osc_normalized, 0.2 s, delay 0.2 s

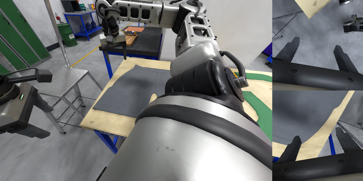R 423 -403 190, 5 -11 -99, 61 79 -6, 79. L 386 -25 158, 1 -6 -100, -85 52 -4, 79. Base. Head -57 46. Camera 84 -68 423, 38 -59 -72, -84 -54 0

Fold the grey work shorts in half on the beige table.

[0.014, -0.179, -0.093, -0.007, -0.002, -0.103, -0.36, 0.015, -0.140, -0.058, -0.015, 0.008, 0.164, -0.35, 0.000, 0.000, 0.000, 0.000, 0.000]
